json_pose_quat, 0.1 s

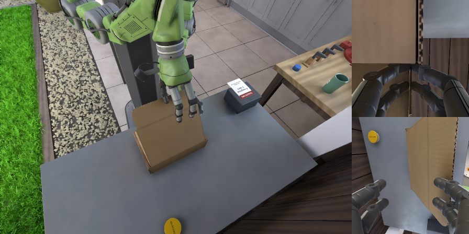R 545 25 1075, 28 4 -96, -95 -10 -29, 75, tips 18 -46 146, 18 46 147, -18 46 146, -18 -46 147. L 509 115 911, 97 12 -20, -12 99 3, 0, tips 18 7 146, 18 -6 145, -18 -7 146, -18 7 146. Base. Camera 800 -73 1449, -50 18 -85, 31 95 2
{"right": {"position": [0.545, 0.025, 1.075], "rotation": [0.112, -0.736, 0.661, -0.093], "gripper": 0.075, "thumb": [0.018, -0.046, 0.146], "index": [0.018, 0.046, 0.147], "middle": [-0.018, 0.046, 0.146], "ring": [-0.018, -0.046, 0.147]}, "left": {"position": [0.509, 0.115, 0.911], "rotation": [0.632, -0.038, 0.772, 0.048], "gripper": 0.000, "thumb": [0.018, 0.007, 0.146], "index": [0.018, -0.006, 0.145], "middle": [-0.018, -0.007, 0.146], "ring": [-0.018, 0.007, 0.146]}, "base": [0.000, 0.000, 0.000]}

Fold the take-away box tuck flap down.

{"right": {"position": [0.529, 0.026, 1.061], "rotation": [0.107, -0.752, 0.645, -0.091], "gripper": 0.076}, "left": {"thumb": [0.018, -0.005, 0.140], "index": [0.018, 0.011, 0.137], "middle": [-0.018, 0.012, 0.137], "ring": [-0.018, -0.012, 0.137]}}
